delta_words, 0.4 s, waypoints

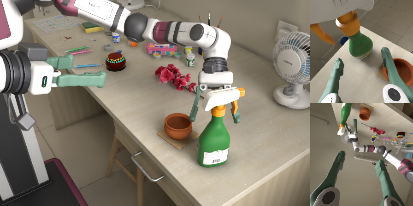R -139 303 525, 63 37 68, -74 0 68, 82. L 151 528 663, -5 71 -70, -100 1 7, 100. Camera 637, -1 59 81, 100 1 0

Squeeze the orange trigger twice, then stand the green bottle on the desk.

R right 0 tipaway 0 L right 1 up 24 away 24 tipaway 0
